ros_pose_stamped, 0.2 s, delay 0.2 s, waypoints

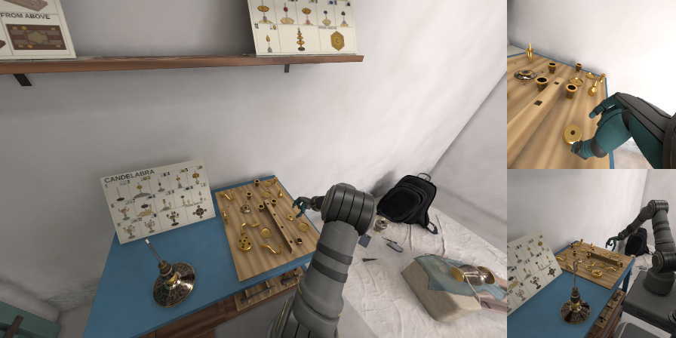R 455 -256 65, 11 41 -90, 97 -25 0, 31, tips 13 9 104, 13 69 105, 6 37 62. Base. Camera 21 127 708, 76 -29 -59, -36 -93 0
pose: {position: {x: 0.4548, y: -0.2556, z: 0.0650}, orientation: {x: -0.773, y: -0.596, z: -0.173, w: 0.134}}
gripper: {position: 0.0314}
thumb: {thumb_x: 0.0131, thumb_y: 0.0089, thumb_z: 0.1044}
index: {index_x: 0.0128, index_y: 0.0688, index_z: 0.1054}
middle: {middle_x: 0.0056, middle_y: 0.0370, middle_z: 0.0624}
base: {forward: 0.0000, left: 0.0000, turn_left: 0.000}

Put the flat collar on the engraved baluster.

pose: {position: {x: 0.4616, y: -0.2408, z: 0.0341}, orientation: {x: -0.771, y: -0.598, z: -0.172, w: 0.135}}
gripper: {position: 0.0315}
thumb: {thumb_x: 0.0130, thumb_y: 0.0090, thumb_z: 0.1045}
index: {index_x: 0.0133, index_y: 0.0688, index_z: 0.1053}
middle: {middle_x: 0.0056, middle_y: 0.0370, middle_z: 0.0625}
base: {forward: 0.0005, left: -0.0007, turn_left: 0.000}
